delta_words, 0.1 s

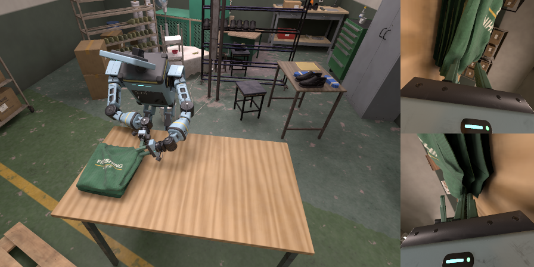R -380 990 987, -5 32 -95, 3 95 32, 3. L -372 957 936, -95 32 -3, -32 -95 -2, 35. Base. Camera 1045, 1 65 76, 100 -1 0

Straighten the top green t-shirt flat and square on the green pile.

R right 1 down 1 tipaway 0 open 1 L left 11 away 1 tipaway 0 B500500500
